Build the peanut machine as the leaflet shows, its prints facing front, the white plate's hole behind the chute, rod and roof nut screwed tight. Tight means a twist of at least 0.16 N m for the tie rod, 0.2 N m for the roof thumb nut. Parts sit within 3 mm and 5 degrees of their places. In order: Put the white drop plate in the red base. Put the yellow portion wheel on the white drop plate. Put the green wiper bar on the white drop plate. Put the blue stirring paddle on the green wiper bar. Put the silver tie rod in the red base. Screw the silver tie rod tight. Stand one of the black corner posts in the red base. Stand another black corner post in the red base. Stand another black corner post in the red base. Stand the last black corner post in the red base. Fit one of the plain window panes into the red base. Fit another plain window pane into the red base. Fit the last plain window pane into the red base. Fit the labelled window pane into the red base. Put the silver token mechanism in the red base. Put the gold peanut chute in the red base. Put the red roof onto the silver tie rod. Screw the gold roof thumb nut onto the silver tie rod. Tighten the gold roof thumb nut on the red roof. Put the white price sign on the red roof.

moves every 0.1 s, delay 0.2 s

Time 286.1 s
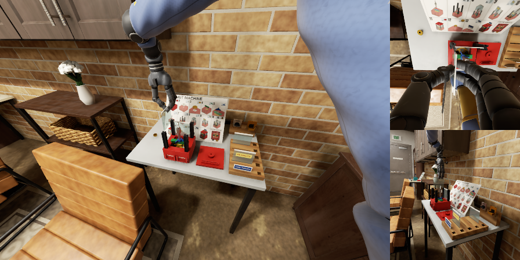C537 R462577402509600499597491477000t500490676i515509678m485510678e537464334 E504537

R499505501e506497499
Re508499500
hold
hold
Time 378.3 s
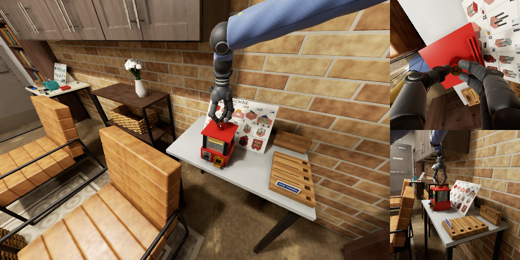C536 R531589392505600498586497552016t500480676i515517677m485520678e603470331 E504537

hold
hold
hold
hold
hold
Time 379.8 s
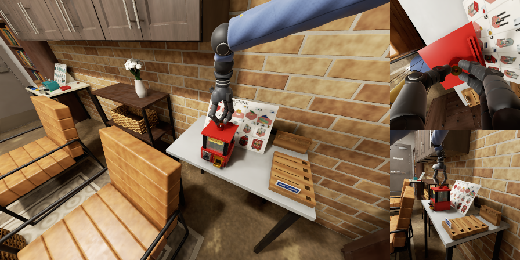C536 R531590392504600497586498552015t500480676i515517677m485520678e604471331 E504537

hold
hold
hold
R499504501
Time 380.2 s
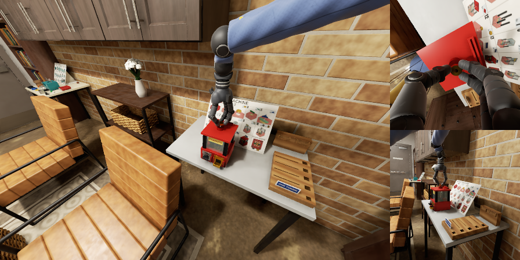C536 R531591392504600497586498552015t500480676i515517677m485520678e604472332 E504537

R499505502
R499504502
hold
hold
R499502502
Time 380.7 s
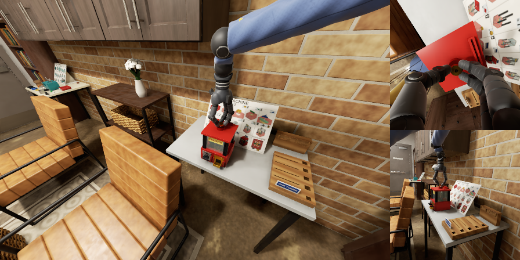C536 R531592392504600497586498552015t500480676i515517677m485520678e604472332 E504537

R499504502
hold
hold
hold
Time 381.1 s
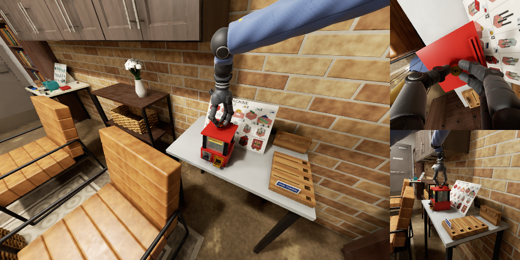C536 R531593392504600497586498552015t500480676i515517677m485520678e604472333 E504537

R500503502500506500500t500509497i500495499m500490497
R500503502500512500500t500511496i500494498m500488496
R500503503500518500500
R500503503500525500500t500512496i500493498
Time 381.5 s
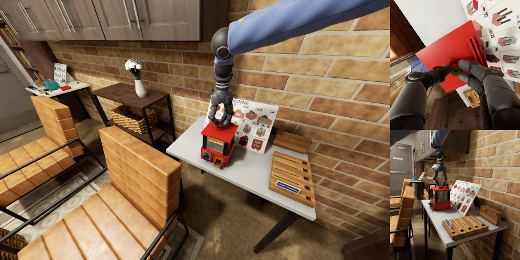C536 R531593392503600497590498544015t500481676i515516677m485520678e605473333 E504537

R500503503500532500500
R500503503500538500500e531511491
R500503502499543500500
R500503502499546500500
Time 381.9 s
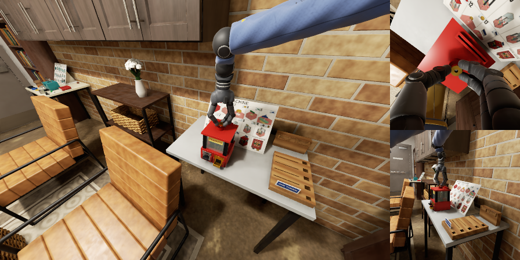C536 R531593392501600496600499499014t500481676i515516677m485520678e608477334 E504537

R501503502500548499500e535515490
R501503502500549499500
R500503501500549500500e535516489
R500503501500548500500
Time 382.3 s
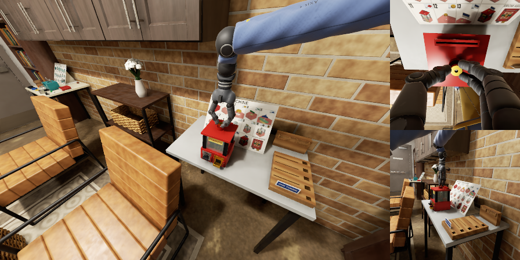C536 R532593392498600496575499434014t500481676i515516677m485520678e613483336 E504537

R501503500500548500500
R500503500500547499500e532513488
R500503500499546499500
R499503500499546500500e530512487
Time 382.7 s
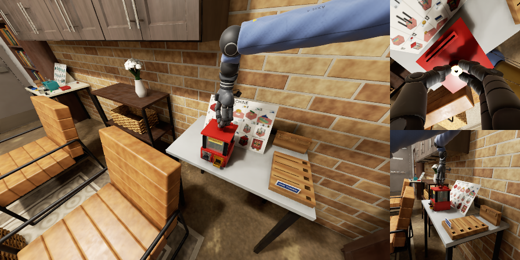C536 R532593392496600499512499401014t500481676i515516677m485520678e618488336 E504537

R499503500500547500500
R499503500500546500500
R499503500500546500500e527511488
R498503500499545499500
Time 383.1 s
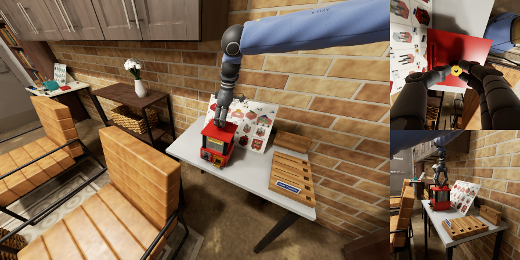C536 R532593392495600501445499416014t500481676i515516677m485519678e621492336 E504537

R498503500499544500500e519496484
R498503500500543500500e518491482
R497502500500544500500
R498503501500546500500e521508490
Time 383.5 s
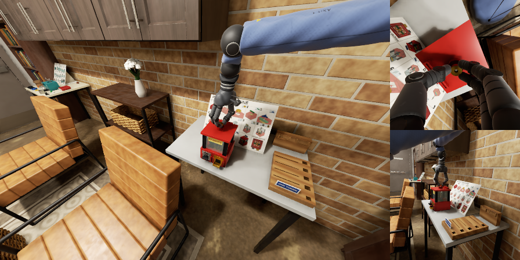C536 R532593391497600504405498468014t500480676i515516677m485519678e620490335 E504537

R498503501500546500500e517499487
R497502501500545500500e514491485
R497503501500544500500
R497502501500544500500e518505491
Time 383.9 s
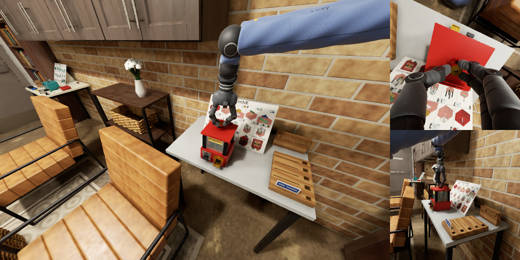C536 R532593391501600505410498544014t500480677i515515677m485519677e618488336 E504537

R497503502499544500500t500513495i500496498e512490485
R497503502500542500500e503470477
R497502502500540500500e503469475
R498502502500535500500
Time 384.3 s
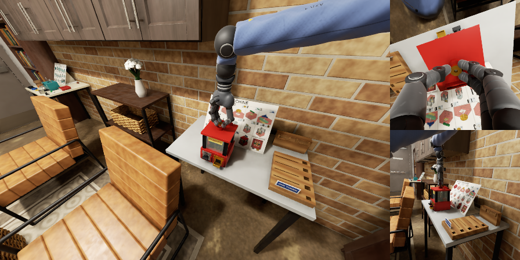C536 R531593390503600503449499586014t500480677i515515676m485519677e612481334 E504537

R498502502500528500500e521502489
R499502503500521500500
R499502503500515500500
R499502502500509500500
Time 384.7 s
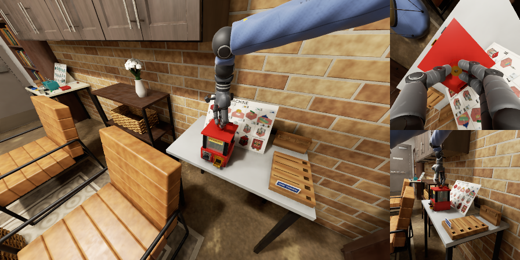C536 R532593391504600502493499600014t500481676i515516677m485520678e609478334 E504537

R499502502
hold
hold
Rt500507498i500497500m500493498
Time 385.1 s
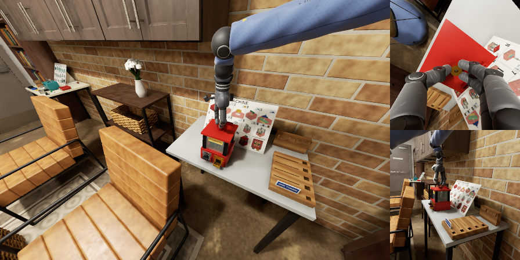C536 R531593391504600502498499600015t500480677i515516677m485520678e609479335 E504537

Rt500501500i500499500m500499500
Rt500499500i500501500m500501500
Rt500498500i500503500m500503500
Rt500497500i500504500m500504500
R499502502500496500500t500494500i500507500m500506500
R500502501500479500500t500494500e524497483
R501502501500461501500i500505501m500502500
R500501501499453501500t500499500e526494479
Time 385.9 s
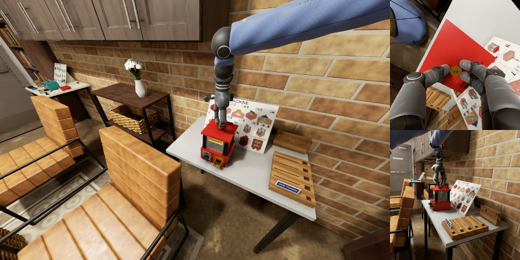C536 R532593391504600502484499599028t500474677i515523677m485526678e609478334 E504537

R501501501499452500500i500502501
R500501501500453500500e525493479
R501502502500454501500
R501501502499454501500e525495480
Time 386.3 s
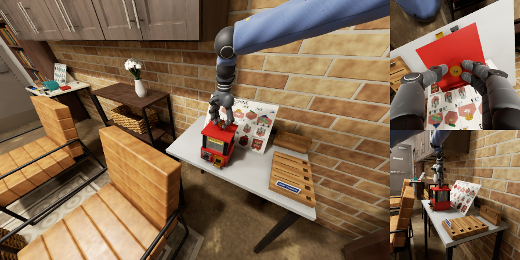C536 R532593391502600504429499570031t500473677i515525678m485527678e610474331 E504537

R501502503499454501500
R500502503500454500500e520493481
R500501503500454500500
R500501503499454500500e517492482
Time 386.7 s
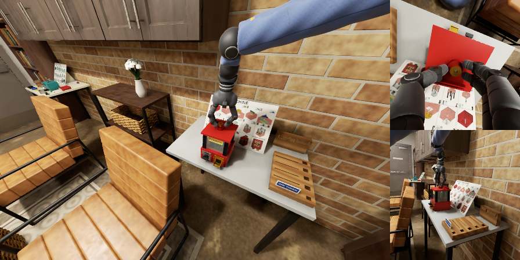C536 R532593391498600503400498498031t500473677i515525678m485527678e610471328 E504537

R500502503499454500500
R499501503499454500500e514491483
R499501503500453500500
R499501503500452500500e510489483
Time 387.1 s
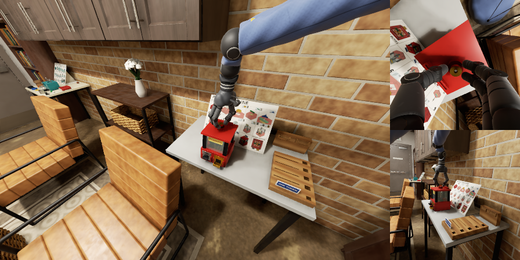C536 R533593391497600501420498440031t500473677i515525678m485527678e607467326 E504537

R499502503499452500500
R498501503499452500500e505487484
R498502503500452500500
R498501502500452500500e503485483
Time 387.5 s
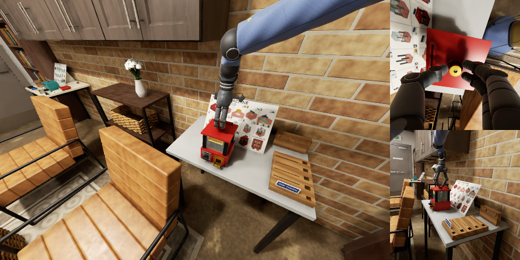C536 R532593392497600498481497402031t500473677i515525678m485527678e601462325 E504537

R499501502500452500500
R499501502500452500500
R498502501500451500500e500484482
R498501501500450500500
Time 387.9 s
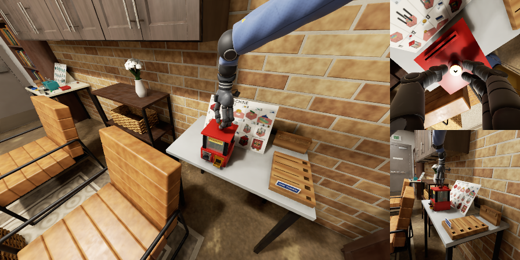C536 R532593392500600497560497420031t500473677i515525678m485527678e593457323 E504537

R499501501500450500500
R499502501500449500500e501484479
R499502501501450500500
R500502500501451500500
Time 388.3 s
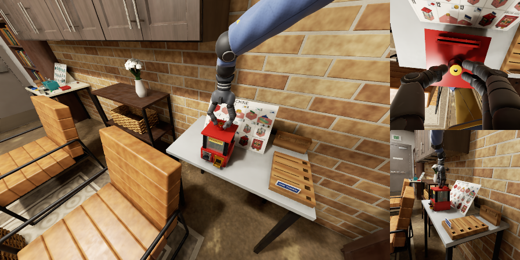C536 R532593392502600498599497484031t500473677i515526678m485527678e584450319 E504537

R501501500500452500500e516491484
R500501501500452500500e523496487
R501502502500452501500e525497487
R501502502500453501500e525497486
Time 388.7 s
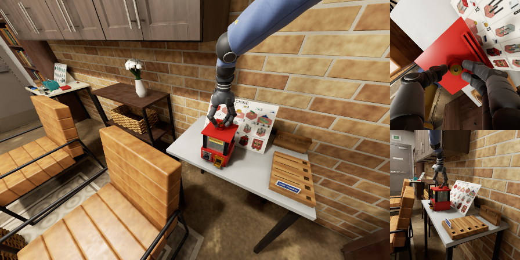C536 R532593392503600501583497556031t500473677i515526678m485527678e582447317 E504537

R500501501500460500500e525497486
R499501501500477500500
hold
hold
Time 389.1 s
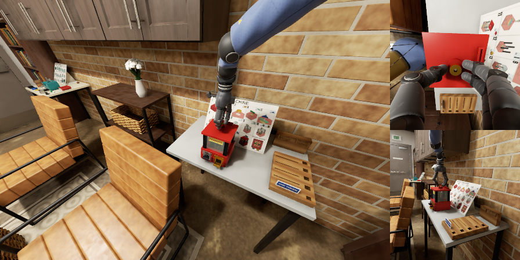C536 R532593391501600503542497591031t500473677i515526678m485527678e583447316 E504537

hold
hold
R499502501t500507500i500494500m500494500e524500491
R499502502t500508500i500493500m500492500e528503493
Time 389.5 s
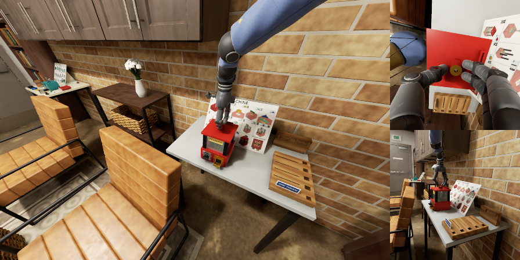C536 R532593391501600503540497591031t500473677i515526678m485527678e583447315 E504537

R499502502t500504498i500497499m500497499e529504493
R500502502500501500500t500503500i500497500m500497500e530505493
R499502502500506500500t500501500i500495500m500499500e535509496
R499501502500512500500t500499500i500496500m500501500e540514499
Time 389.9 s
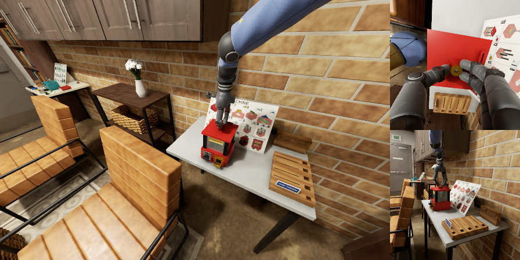C536 R532593391501600503541497591020t500479676i515520678m485522678e587450318 E504537

R499501502500519499500t500502500i500499500m500499500e540516500
R499502502499525499500t500508497i500497498m500495498
R499502502499532499500t500512496i500493497m500491497
R499501501500538499500t500514494i500491496m500490496
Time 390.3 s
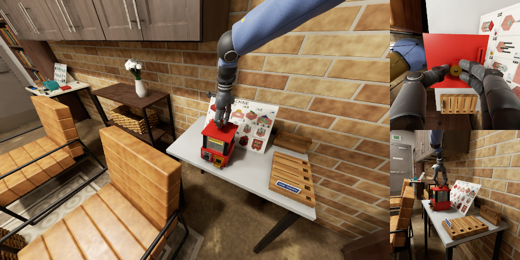C536 R532593391501600503560497580018t500479677i515518678m485521678e594456322 E504537

R499501501500543499500t500513495m500491497
R499501502500547500500i500491497m500490497e529510496
R499501502500549500500
R500501501500549499500
